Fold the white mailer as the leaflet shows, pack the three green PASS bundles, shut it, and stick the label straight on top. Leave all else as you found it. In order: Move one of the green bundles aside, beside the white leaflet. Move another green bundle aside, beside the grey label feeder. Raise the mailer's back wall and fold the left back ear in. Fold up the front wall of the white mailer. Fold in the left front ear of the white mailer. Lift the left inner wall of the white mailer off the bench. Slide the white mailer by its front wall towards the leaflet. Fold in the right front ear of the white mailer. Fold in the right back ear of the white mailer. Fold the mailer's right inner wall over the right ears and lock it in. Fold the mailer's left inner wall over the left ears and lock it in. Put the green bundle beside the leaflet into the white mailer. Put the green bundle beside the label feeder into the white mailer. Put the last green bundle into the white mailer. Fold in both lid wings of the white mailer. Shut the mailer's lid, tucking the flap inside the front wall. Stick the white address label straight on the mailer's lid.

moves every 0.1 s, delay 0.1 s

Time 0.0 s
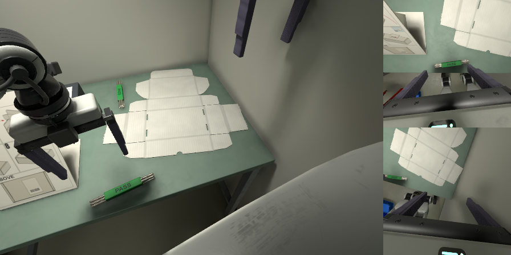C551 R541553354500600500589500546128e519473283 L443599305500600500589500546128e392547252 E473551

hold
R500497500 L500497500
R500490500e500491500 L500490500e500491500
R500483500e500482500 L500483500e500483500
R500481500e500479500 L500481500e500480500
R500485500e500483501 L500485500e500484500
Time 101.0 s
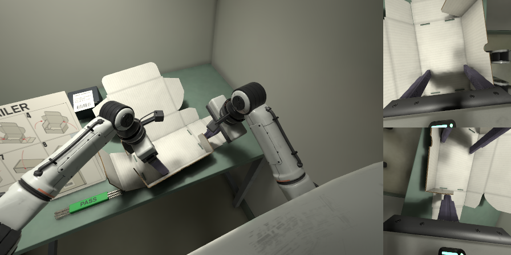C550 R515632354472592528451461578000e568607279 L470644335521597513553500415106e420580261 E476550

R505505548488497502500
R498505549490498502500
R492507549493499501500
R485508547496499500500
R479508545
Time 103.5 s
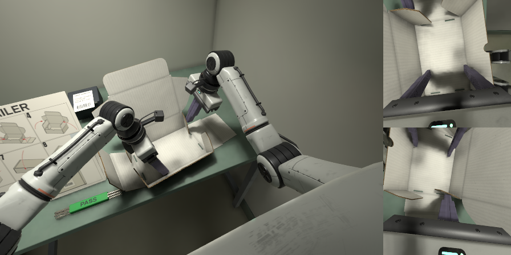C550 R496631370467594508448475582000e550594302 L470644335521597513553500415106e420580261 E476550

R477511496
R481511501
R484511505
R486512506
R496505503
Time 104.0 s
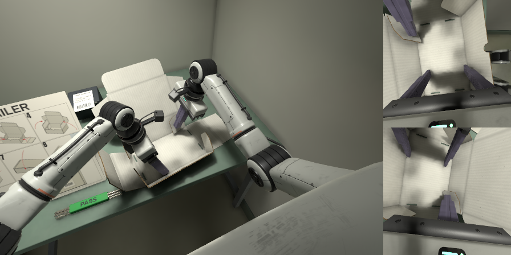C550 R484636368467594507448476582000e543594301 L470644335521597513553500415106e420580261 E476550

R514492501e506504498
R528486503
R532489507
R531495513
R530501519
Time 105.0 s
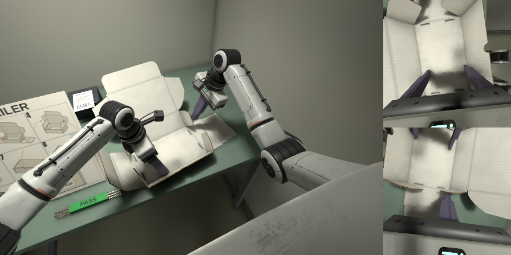C550 R503632374467594507448475582000e553592305 L470644335521597513553500415106e420580261 E476550

hold
hold
R499503501
R498503501
hold
hold
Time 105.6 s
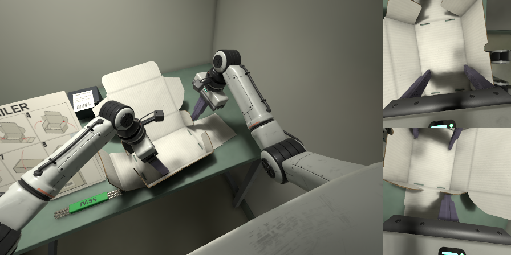C550 R503632374467594507448476582000e553593304 L470644335521597513553500415106e420580261 E476550

hold
R516499506506502500520
R533496510513503500540
R540497511514503499500e528516479
R539499513513503498540
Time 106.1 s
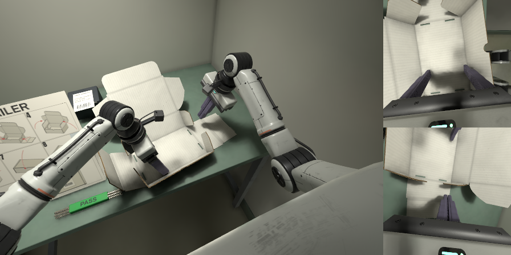C550 R512630377468592520450465580012e559596301 L470644335521597513553500415106e420580261 E476550

R539503515512504498535
R540507516510504497534
R540509518509504497500
R538511518508504497500
R523514511505502497500e508503490
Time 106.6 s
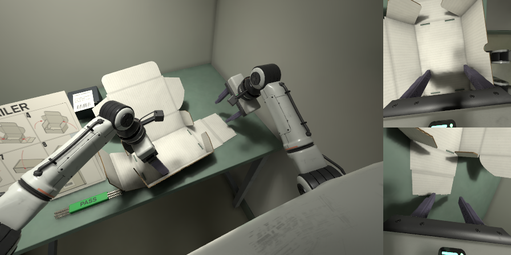C550 R534632384474587541454451574075e573600291 L470644335521597513553500415106e420580261 E476550

R506516504
R498517501
R497516500
R496511498
R494505497
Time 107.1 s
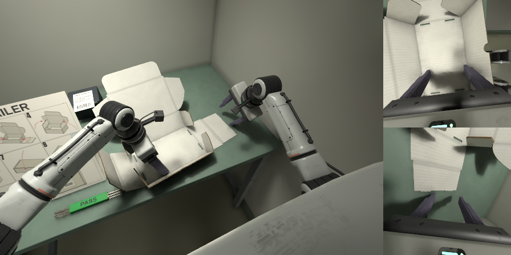C550 R537639386476586545454450573075e575602288 L470644335521597513553500415106e420580261 E476550

R491506496
R490505495499500501500
R491504496
R494501498
R494498498498502503500
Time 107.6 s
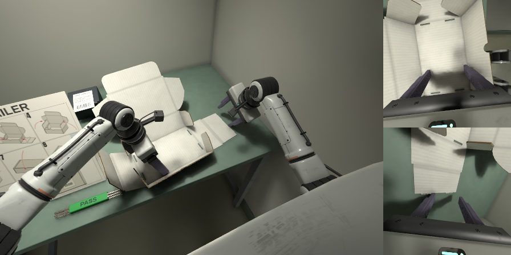C550 R535639384478586545453450573075e574603286 L470644335521597513553500415106e420580261 E476550

R494494498497504505500
R495490497495507508500
R495489497494510509500
R495491496494510509500
R494494496494509508500
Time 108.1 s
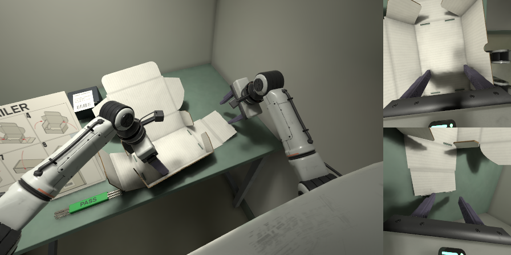C550 R536633384475586544469450580075e573603288 L470644335521597513553500415106e420580261 E476550

R493495496494509508500
R492495495494508507500e488502501
R487493492495504506500
R481491490496500505500
R477494488496499505500
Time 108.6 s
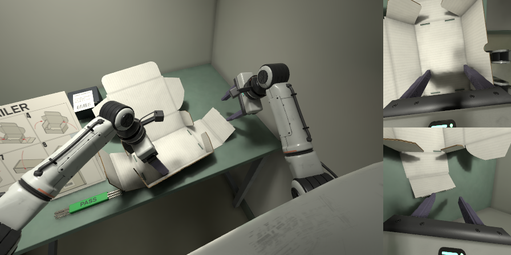C550 R534628382472586542481452586074e569603289 L470644335521597513553500415106e420580261 E476550

R476499487496498505500
R476504488498494502500
R477507489500492500500
R486506494500495500500
R494506498499498501500
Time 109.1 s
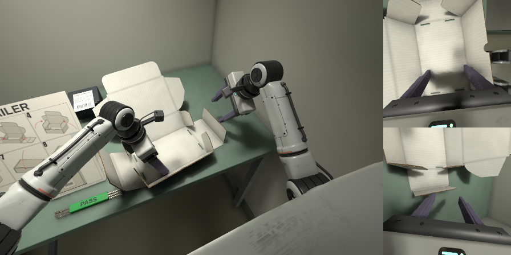C550 R524625376467586538475453585075e567603289 L470644335521597513553500415106e420580261 E476550

hold
hold
R493496498503495497500
R486490494507490493500
R483488492508490492500
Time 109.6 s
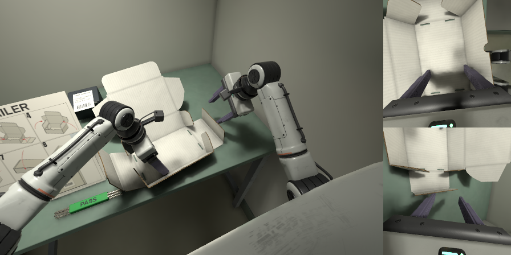C550 R521623375467586540466450580075e567603288 L470644335521597513553500415106e420580261 E476550

R482488491506492494500e496501500
R482488491505495496500e492502499
R481489490504498497500
R480491489503500499500
R480493489502500500500
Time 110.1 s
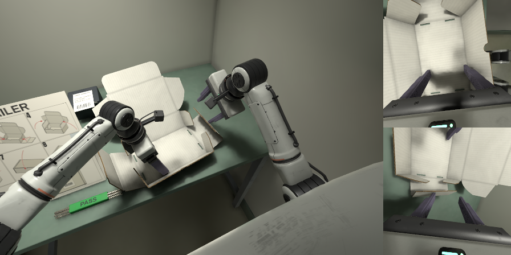C550 R511616369471584546455446571075e564604288 L470644335521597513553500415106e420580261 E476550

R479496488501500501500
R479498488501500502500
R478500488501500502500
R478502488501500501500
R479504488501500501500e489505489
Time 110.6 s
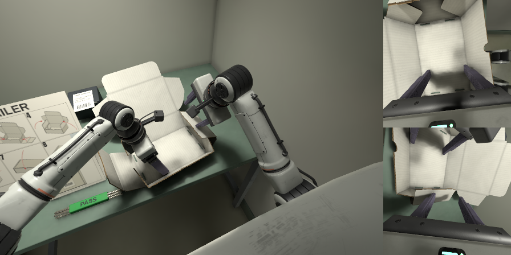C550 R499614361470582549456443569075e559606285 L470644335521597513553500415106e420580261 E476550

R483505491501500502500e491505489
R502501503500500501500e500500500
R523496517498500499500e509495511
R533495524496500499500e513492515
R533498524496500501500e514493514
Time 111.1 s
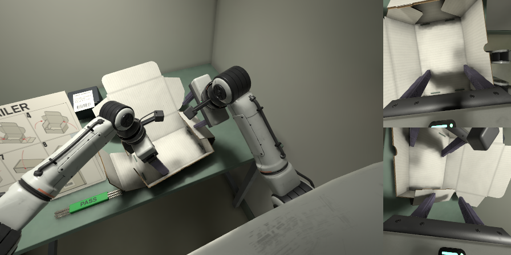C550 R502613363470582548456443570075e559606285 L470644335521597513553500415106e420580261 E476550

R532502522495502503500e513495510
R531505521494505504500e510496507
R529508520493509505500
R528511519492511506500
R528512519492512506500
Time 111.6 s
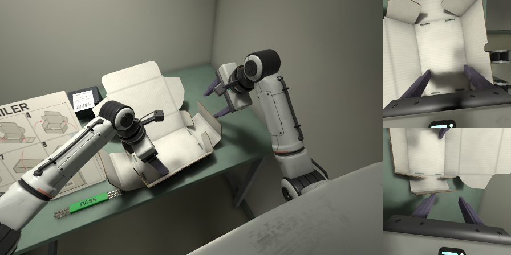C550 R521615374467585541470450581075e565602291 L470644335521597513553500415106e420580261 E476550

R526511517493512505500 L500514500
R516507511496508503500 L500505500
L500492500
L498478499e491491502
R500499499 L495467498500500501503
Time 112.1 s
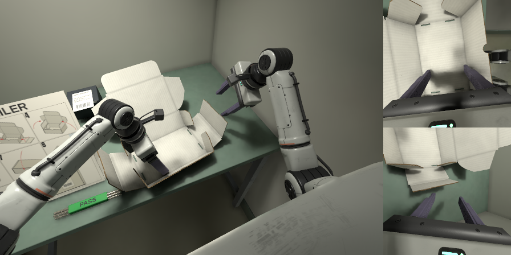C550 R528617378467586539482454587075e566601292 L470639334520597513553500415106e418578261 E476550

L492464495
L489461494499500501508
L482465492499500502500
L475472490498499503513
L466485488498499503500
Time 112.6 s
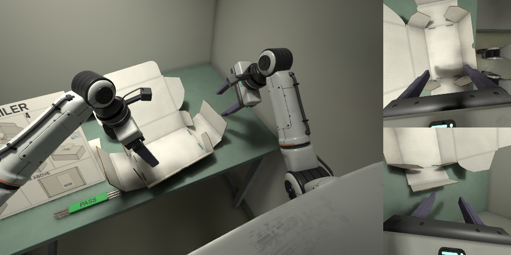C550 R528618378467586539482454587075e566601292 L461620331517598512554501416128e411571261 E476550

L463495487499499503500
L476500491499499502500
L492500497
hold
hold
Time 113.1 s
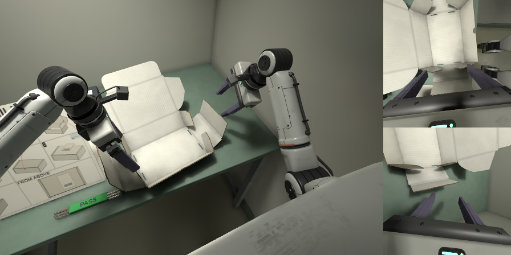C550 R528618378467586539482454587075e566601291 L451619327514598511555502416127e404571257 E476550

hold
hold
R500500499
R500499499
hold
R500499500
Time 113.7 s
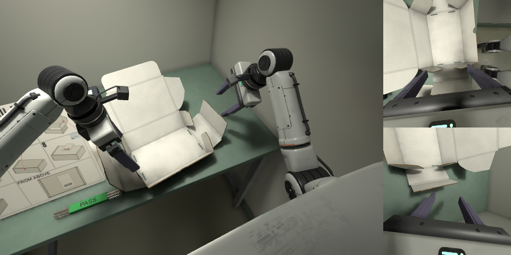C550 R528617378467586539482454587075e567601291 L451619327514598511555502416127e404570257 E476550

hold
hold
L500507500
L500514501
L500516501
L501515500500501500489
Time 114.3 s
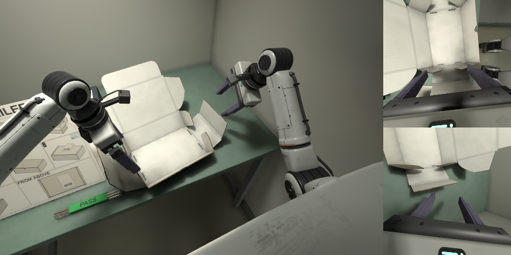C550 R528617378467586539482454587075e567601291 L451623327514598511555501416127e405572257 E476550

L501510500
L502508499500500500478
L502509499500500500500
L502509499499500500489
L503510499499500500500
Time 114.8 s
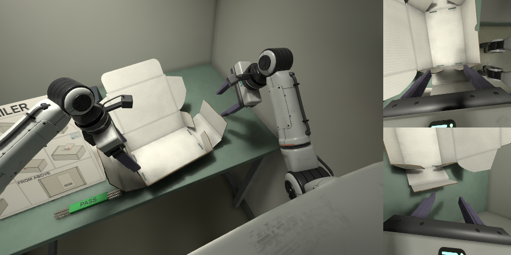C550 R528617378467586539482454587075e566601292 L452625328513598512554503416095e405573256 E476550

L502510499499501500490
L503511499
L502511499499500500490
R500501501 L502512499
L502511499499500499490
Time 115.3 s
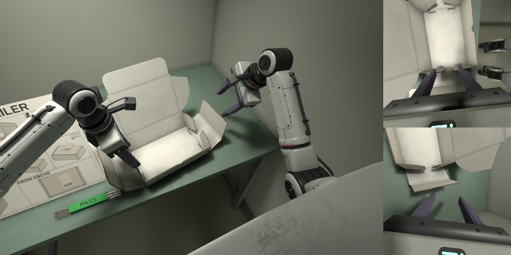C550 R528617378467586539482454587075e566601292 L453626328513598513554504416071e406574257 E476550

L502513498
L502512499498500500491
L502513499
L502512499498501500492
L502514499
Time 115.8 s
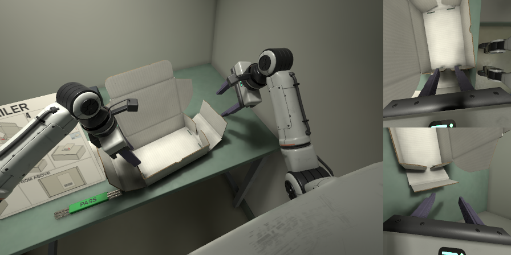C550 R528617378467586539482454587075e566601292 L454628328514598512553503415039e407575257 E476550

L502513499498500499492
L502515498
L501514499
hold
hold
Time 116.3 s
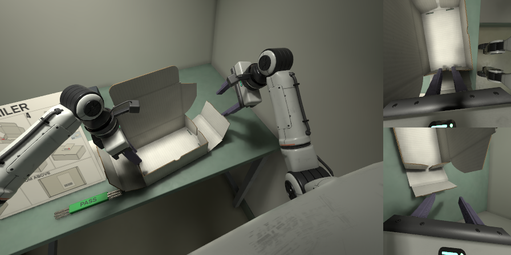C550 R528617378467586539482454587075e566601292 L455629329515598511553502415030e407575257 E476550

L499513497
hold
R498501500
R489501495501497499500
R479500490503493498500e493504495
R476497488505490496500e494504494
